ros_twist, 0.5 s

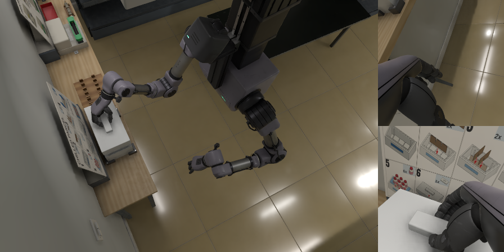R 569 -200 1064, 7 42 -91, 99 -12 2, 27, tips 15 25 125, 22 66 125, 5 66 125, -12 43 55, -28 41 51. L 241 204 872, -22 25 -94, -67 66 33, 96, tips 15 12 123, 26 -105 124, 5 -106 125, -16 -106 122, -40 -102 103. Base. Camera 597 415 2369, -26 -27 -93, -83 55 7

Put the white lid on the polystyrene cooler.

right_twist: {linear: {x: 0.004, y: -0.004, z: -0.057}, angular: {x: -0.03, y: 0.00, z: 0.00}}
right_gripper: {position: 0.011}
right_thumb: {thumb_x: 0.000, thumb_y: 0.000, thumb_z: 0.000}
right_index: {index_x: 0.000, index_y: 0.000, index_z: 0.000}
right_middle: {middle_x: 0.000, middle_y: 0.000, middle_z: 0.000}
right_ring: {ring_x: 0.000, ring_y: 0.000, ring_z: 0.000}
right_little: {little_x: 0.000, little_y: 0.000, little_z: 0.000}
left_twist: {linear: {x: 0.000, y: 0.000, z: 0.000}, angular: {x: 0.00, y: 0.00, z: 0.00}}
left_gripper: {position: 0.096}
left_thumb: {thumb_x: 0.000, thumb_y: 0.000, thumb_z: 0.000}
left_index: {index_x: 0.000, index_y: 0.000, index_z: 0.000}
left_middle: {middle_x: 0.000, middle_y: 0.000, middle_z: 0.000}
left_ring: {ring_x: 0.000, ring_y: 0.000, ring_z: 0.000}
left_little: {little_x: 0.000, little_y: 0.000, little_z: 0.000}
cmd_vel: {linear: {x: 0.000, y: 0.000}, angular: {z: 0.000}}
